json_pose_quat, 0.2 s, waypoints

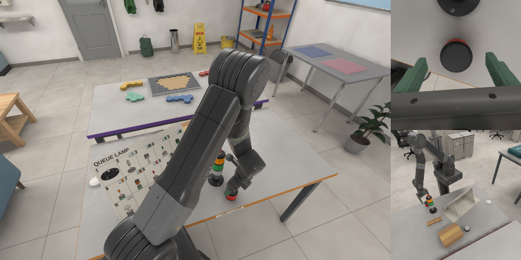R 172 -414 85, 20 4 -98, 20 -98 0, 86. Base. Head -31 43. Camera -99 -46 834, 62 -38 -68, -52 -85 0
{"arm": {"position": [0.172, -0.414, 0.085], "rotation": [0.011, -0.990, -0.100, -0.101], "gripper": 0.086}, "base": [0.000, 0.000, 0.000], "head": [-0.550, 0.750]}

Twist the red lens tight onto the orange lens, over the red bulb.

{"arm": {"position": [0.173, -0.413, 0.069], "rotation": [0.011, -0.990, -0.099, -0.101]}}
